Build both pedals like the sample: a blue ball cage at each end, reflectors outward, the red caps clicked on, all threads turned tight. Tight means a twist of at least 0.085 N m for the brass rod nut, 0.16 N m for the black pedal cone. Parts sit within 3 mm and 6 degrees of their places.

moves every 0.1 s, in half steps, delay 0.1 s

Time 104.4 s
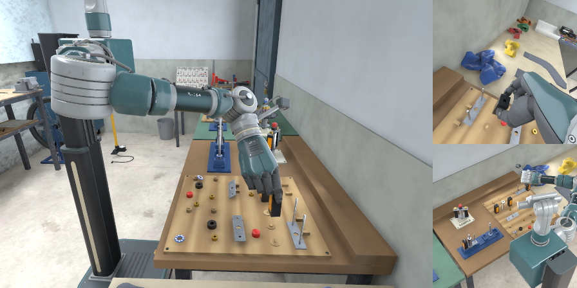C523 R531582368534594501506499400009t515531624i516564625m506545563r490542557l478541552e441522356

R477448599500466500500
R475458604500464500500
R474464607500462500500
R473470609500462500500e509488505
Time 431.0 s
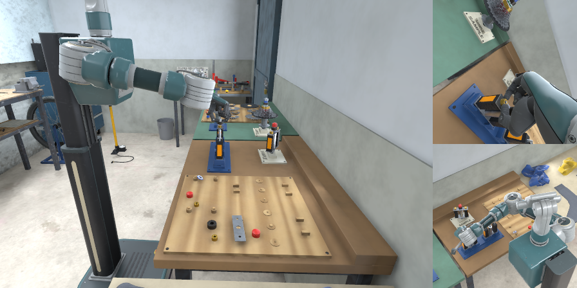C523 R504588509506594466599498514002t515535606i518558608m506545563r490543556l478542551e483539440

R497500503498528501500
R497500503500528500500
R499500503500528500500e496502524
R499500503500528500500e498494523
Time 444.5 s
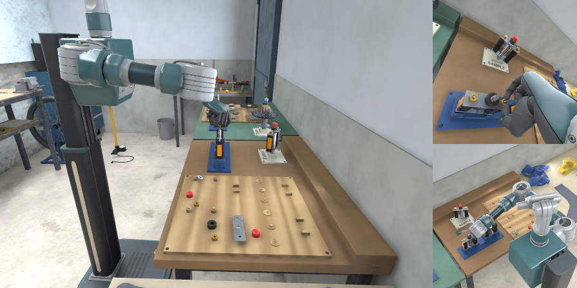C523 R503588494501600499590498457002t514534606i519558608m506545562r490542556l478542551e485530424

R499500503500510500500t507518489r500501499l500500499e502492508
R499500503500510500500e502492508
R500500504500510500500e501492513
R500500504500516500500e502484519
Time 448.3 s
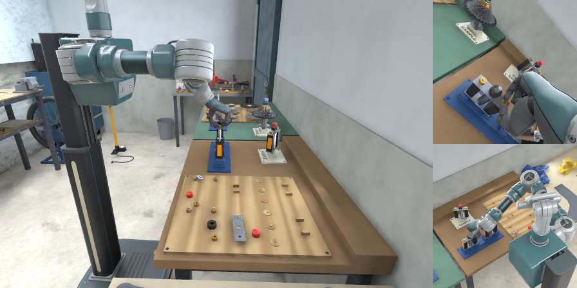C523 R503588494501600499599499517002t518534606i518558607m506544574r490540566l479539559e484516411

Rt503519489i504483489m500500497r500500497
R497500503500506500500m500500497l501500498
R497500503500518500500t502519489m500500497r500500497l500500498
R497500503500526500500m500500497l500500498e505504520
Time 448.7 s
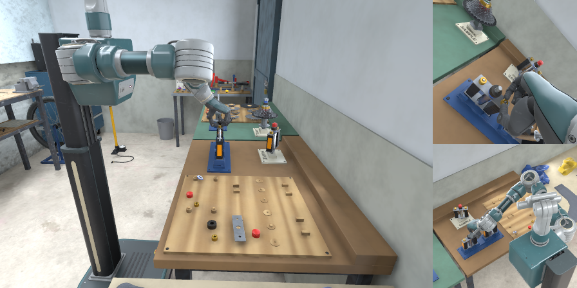C523 R503588494501600499599499515002t518534606i518558608m507544569r491540562l479539556e484516412

R498500501500528500500m500500497r500500497l500500498
R498500501500528500500
R498502501500530500500m500500497r499501498l500501498
R496502502500530500500
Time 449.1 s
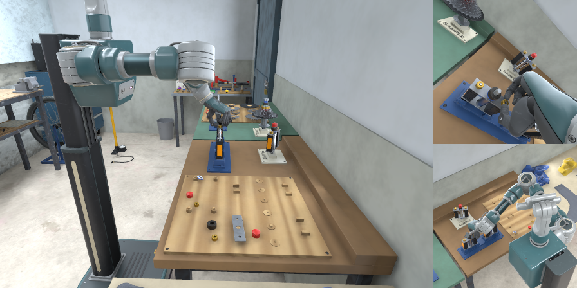C523 R503588495501600499600499497002t515535606i518558608m507544566r491540559l479539553e485517416

R496502502498528501500
R496502502498524501500m500501499r500501499l500501499e506502523
R496502502500518500500
R498502501500512500500
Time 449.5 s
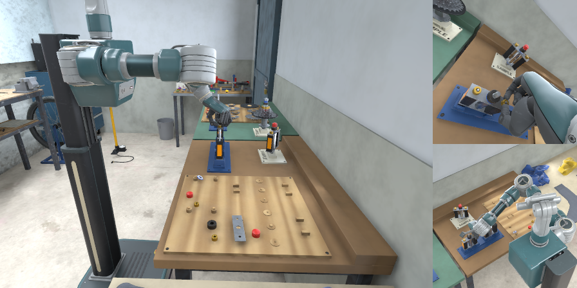C523 R503588495501600499597499477002t515535606i518558608m507544563r490541557l479541552e486519421

R498500501500510500500t506519489r500501499
R498502501500510500500
R496502502500510500500
R496502502500510500500
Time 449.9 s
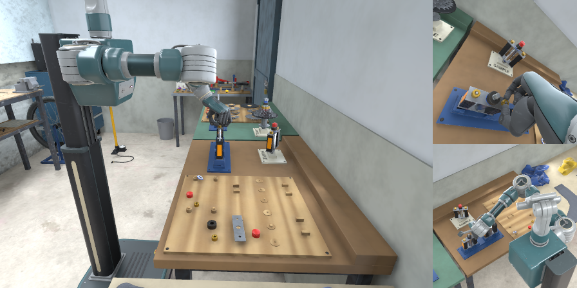C523 R503588495501600499595499470002t515535606i518558608m507545563r490542556l478541551e486519423

R498500501500496500500
hold
hold
hold
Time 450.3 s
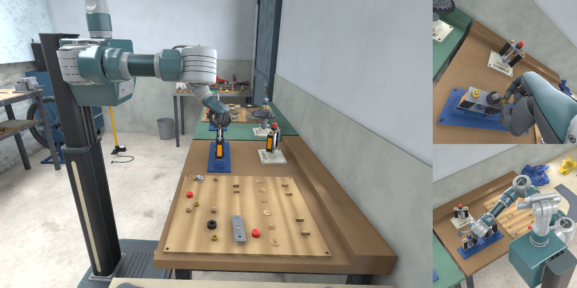C523 R503588495501600499595499470002t515535606i518558608m507545563r490542556l478541551e486519423

hold
R498500501500504500500
R498500501498512501500
R497500499498516501500
R497500499500518500500
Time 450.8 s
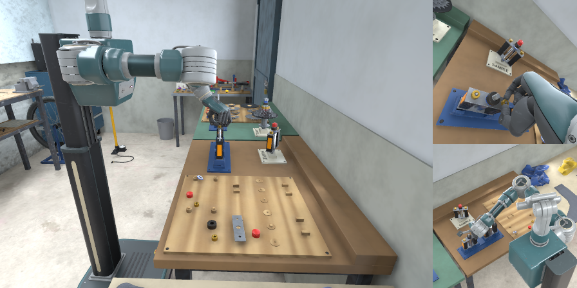C523 R503588495501600499594498466002t515535606i518558608m507545563r490542556l478541551e486520424

R497500499500518500500
R496500500500516500500t507519489r500501500
R496500502500514500500
R496500502500510500500
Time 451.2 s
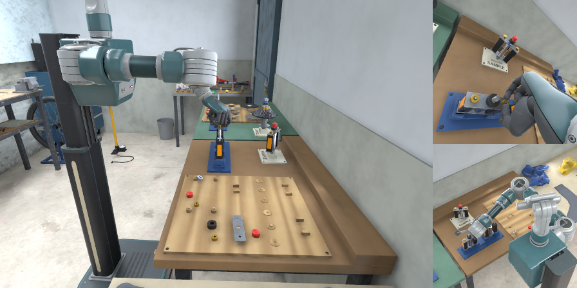C523 R503588495501600499590498456002t515535606i518558608m507545563r490543556l478541551e486521426

R496500500500508500500
R497500499500508500500
hold
R498500501500506500500
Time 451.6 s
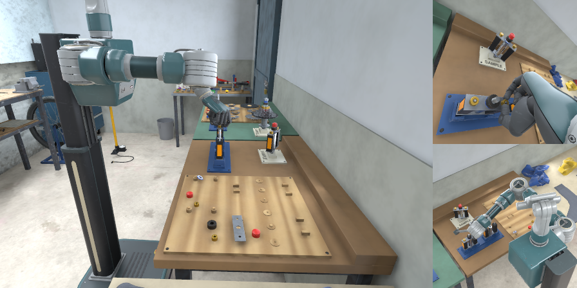C523 R503588495501600499587498451002t515535606i518558608m507545563r490543556l478541551e486522427

R498500501500506500500
R496500502500508500500
hold
R496500502501506502500
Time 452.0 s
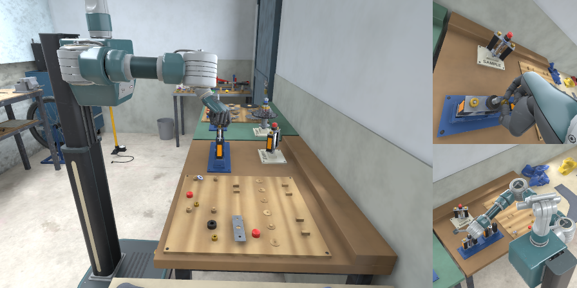C523 R503588495501600499585498447002t515535606i518558608m507545563r490543556l478541551e486522428

R497500499501506502500
R496500500500508500500t508519489
R496500500500510500500
R496500502500514500500e501498511
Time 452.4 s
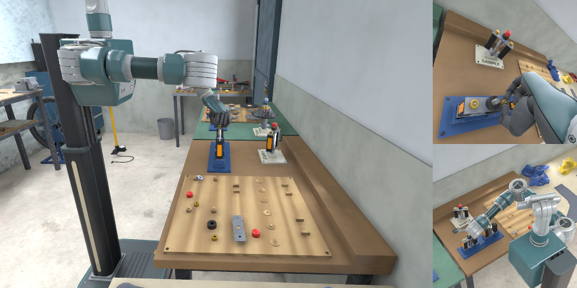C523 R503588495501600499583499444002t515535606i518558608m507545563r490543556l478541551e486523429

R498500501500500500500e500498500
Re500500496
hold
hold
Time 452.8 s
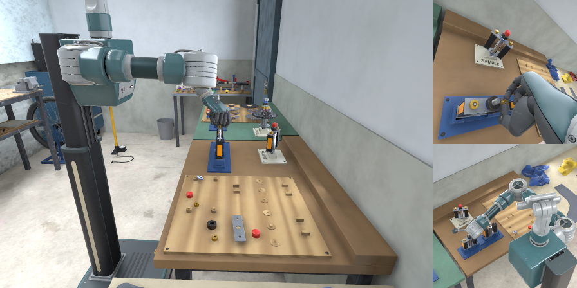C523 R503588495501600499583499444002t516535606i518558608m507545563r490543556l478541551e486523429

hold
Rt507518490i503484490
R498500501500504500500t503508496i501492496
Rt499500500i499500500
R498500501t499499500i499501500
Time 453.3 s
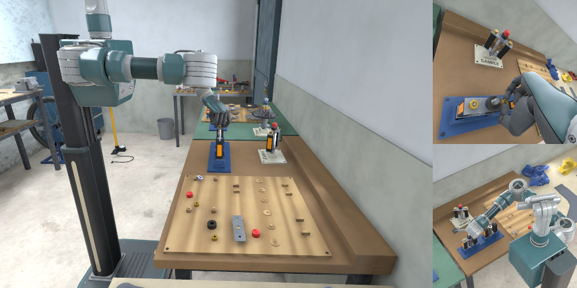C523 R503588495501600499582499443002t516534606i518558608m507545563r490543556l478541551e486523429

Rt501498500i500502500
Rt501497500i500503500
hold
hold
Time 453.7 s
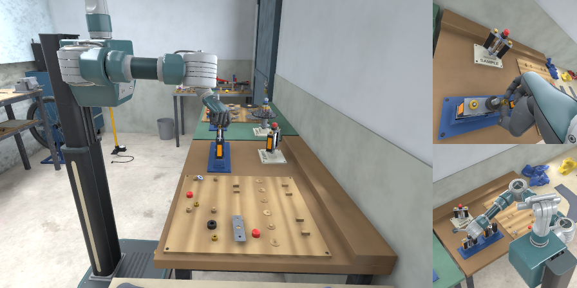C523 R503588494501600499582499443007t516531606i518561608m507545563r490543556l478541551e486523429

Rt501500500i500501500m500499505r500500503l501498502
Rm500500506r500500504l500498505
Rm500500506r500499503l500498505
Rt501500500m500500506r500498505
Rr500498504
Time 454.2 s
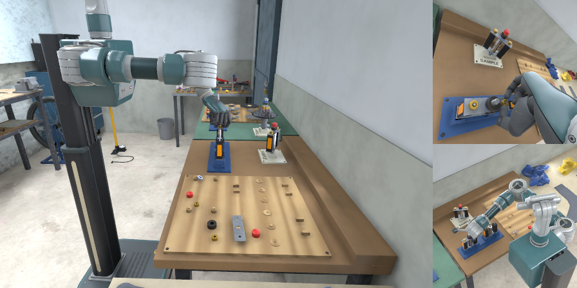C523 R503588494501600499582499443008t516531606i518562608m507544569r490543560l478539555e486523429

Rm500499503r499500503l501500502
R498496501t500498500i499503500r500500502
R500480500t500493500i499507500m500500501r500500502
R502464495500498500500l500500502
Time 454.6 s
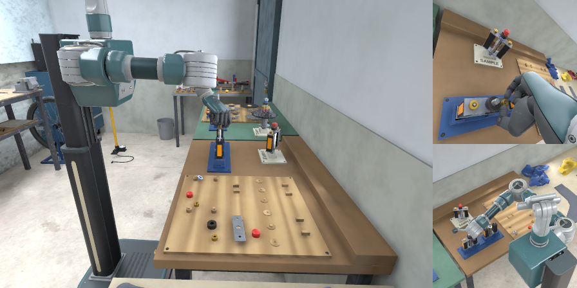C523 R503588494501600499582499443008t517530606i518563608m507543573r490541564l479539558e486523429

R510456473500492500500r500499501e497442470
R519458450500484500500e493434437
R524464423500476500500e484450404
R521476402500472500500e473470376
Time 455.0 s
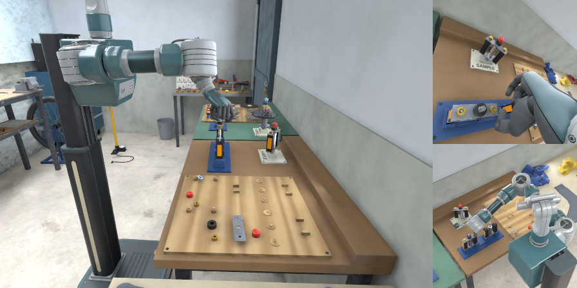C523 R505580489501600499585499447018t517524607i517569608m507544574r490540566l479539560e485513423

R513484390500468500500e460480366
R503492388500466500500e446494360
R493500389500466500500e431510356
R485504390499466498500e417510362
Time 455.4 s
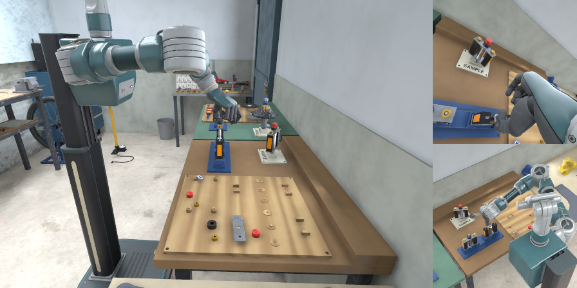C523 R509576467500600499595499467018t517524607i517569608m507544574r490540566l479539560e478509396

R476508392499466498500e402506369
R469512395500468500500
R459518398498468501500
R452524401498470501500
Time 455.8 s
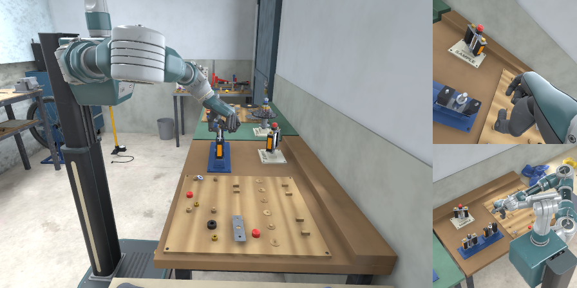C523 R504578445501600500600499491018t517524607i517569608m507544574r490540566l479539560e458511369

R447528405500470500500
R443534410500472500500
R439544416500474500500
R438552423500476500500
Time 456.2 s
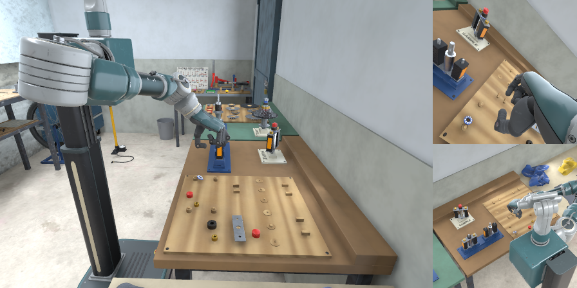C523 R494584424500600499599500513018t517524607i517569608m507544574r490540566l479539560e429516351

R441564435500480500500
R446572446498482501500
R461574463498488501500
R475570479500492500500
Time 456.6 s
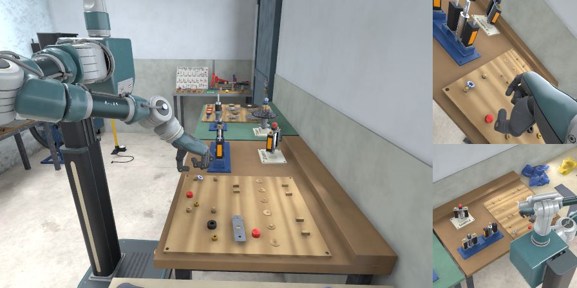C523 R481597410500600499596500528018t517524607i517569608m507544574r490540566l479539560e405521346

R487556491
R495538498
R499518503
R499506503
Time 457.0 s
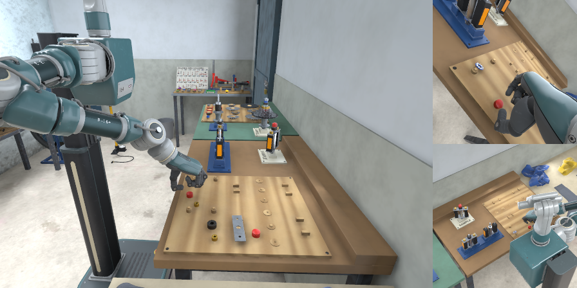C523 R478609407500600500595500532018t517524607i517569608m507544574r490540566l479539560e404522346

hold
hold
R499502503
R501506502
R501510502
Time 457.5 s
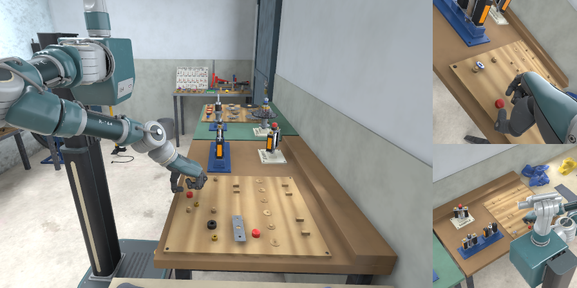C523 R478610407500600500595500532018t517524607i517569608m507544574r490540566l479539560e405522346

R499510503
R499510503
R498512501
R498512501
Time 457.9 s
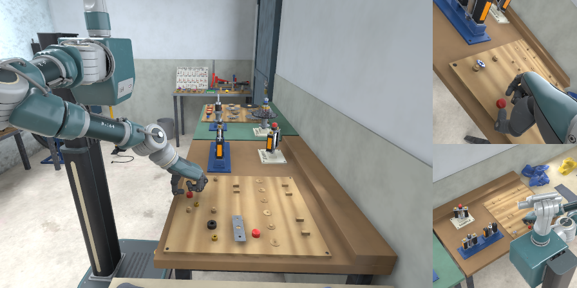C523 R478612407500600500595500532018t517524607i517569608m507544574r490540566l479539560e407523346

R499512503
R499508503
hold
hold
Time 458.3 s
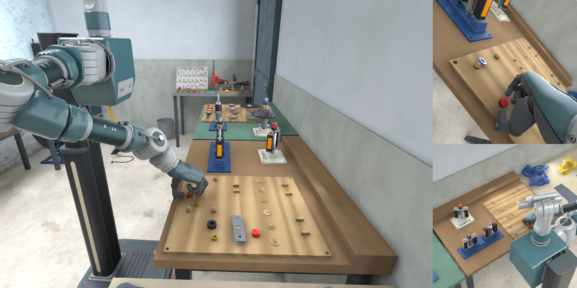C523 R479614407500600500595500532018t517524607i517569608m507544574r490540566l479539560e408523347

R497500503
hold
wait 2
Rt500505500i500494500
hold
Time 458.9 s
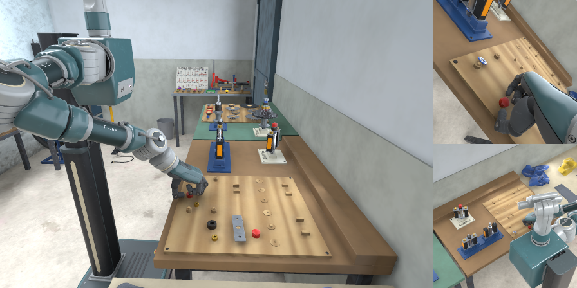C523 R478615407500600500595500532018t517524607i517569608m507544574r490540566l479539560e408523347

Ri501494500
Ri501494500
Rt501502500i501494500
Rt500499500i500499499
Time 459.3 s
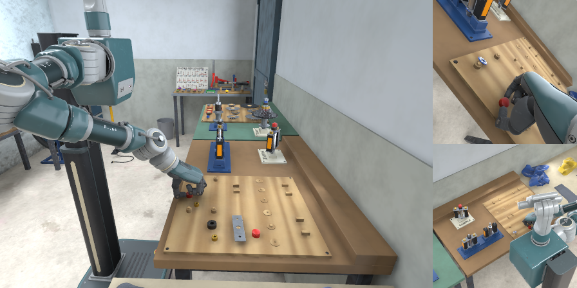C523 R478615407500600500595500532009t517529607i518562608m507544574r490540566l479539560e408523347

Rt500501499i500498498l500500499
R498500501t500505497i501495496m500500497r500500497l501500498
Rt500507497i501493497l501500497
Rm500500497r500500497
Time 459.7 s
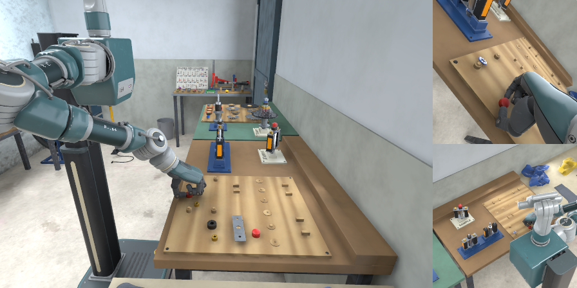C523 R478615407500600500595500532008t517529606i518560607m507544573r490540565l479539559e408523347

Rt501506498i502491497m500500497r500500497l501500497
Rm500500497r500500497
Rt500506497m500500497r500500497l500501498
Rm500500497r500500497l500500498
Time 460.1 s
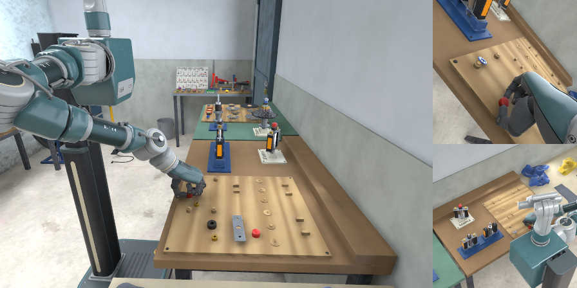C523 R478615407500600500595500532006t518531606i519560608m507544569r490540561l480539555e408523347

hold
R499490503i501491495m500500497r500501498l500501498
R499472503
R502446510
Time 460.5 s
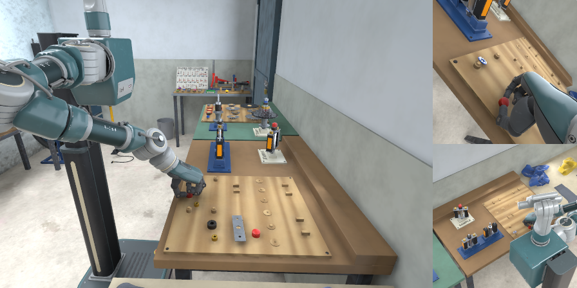C523 R478614407500600500595500532006t518531606i519561609m507544566r491540558l479539553e408523346

R512424521m500501498r499501499l500501499
R522414538500502500500
R533416557
R542424576498504501500r500501499l500501499
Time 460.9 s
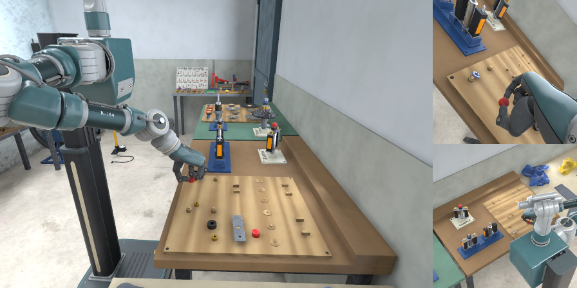C523 R481600410501600500595500531007t518531606i519561609m507545563r490541557l478541551e406522346

R544436585
R545444594500504500500
R543452597500506500500
R538458601499506498500e624474553
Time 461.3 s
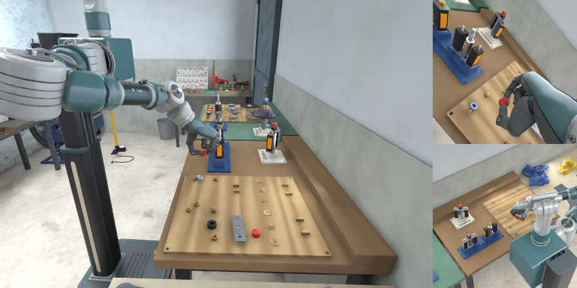C523 R490586427500600499596500529007t518531606i519561609m507545563r490542556l478542551e426520350

R535462605499506498500e619474562
R533466606500506500500e613474573
R530470607500506500500e605480584
R525474612501506497500e597482592
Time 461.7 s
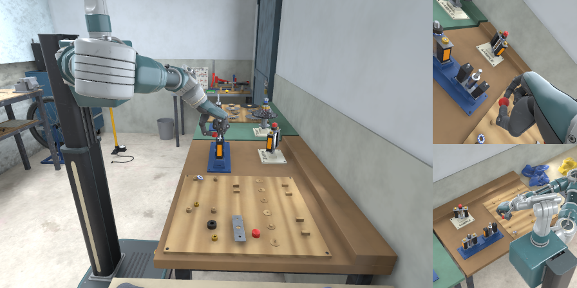C523 R498578448500600499597500524007t518531606i519561609m507545563r490542556l478542551e452515364

R519480612e586490595
R515478614502504499500e577490605
R511486614500506500500e569494607
R506490614500506500500e560498615
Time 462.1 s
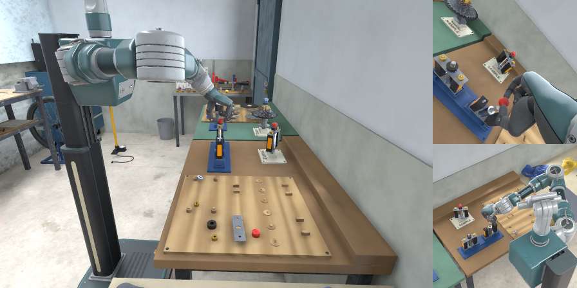C523 R504574470501600499598499521007t518531606i519561609m507545563r490542556l478542551e471511384

R502498614500506500500e550502613
R496506605500506500500e539508603
R492516587e527512591
R489522562501502497500
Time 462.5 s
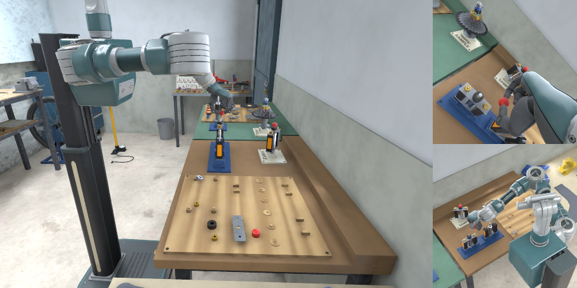C523 R505573493501600499599500516007t518531606i519561609m507545563r490542556l478542551e482511408

R492528535501502497500
R495526513
hold
hold
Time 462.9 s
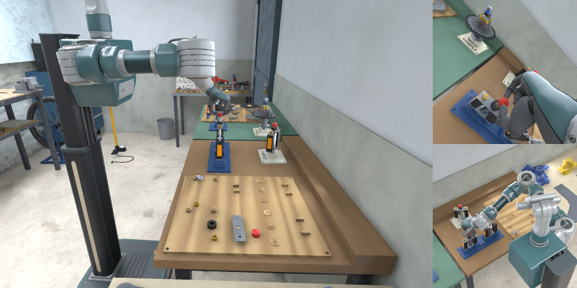C523 R504578502502600499599499515007t518531606i519561609m507545563r490542556l478542551e485515417

hold
hold
R498504501501500502500
R498506501
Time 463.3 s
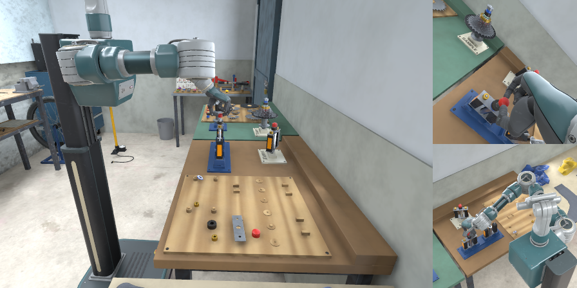C523 R504579502502600499599499515007t518531606i519561609m507545563r490542556l478542551e485515417

R498506501
R498506501
R499506503
R499506503
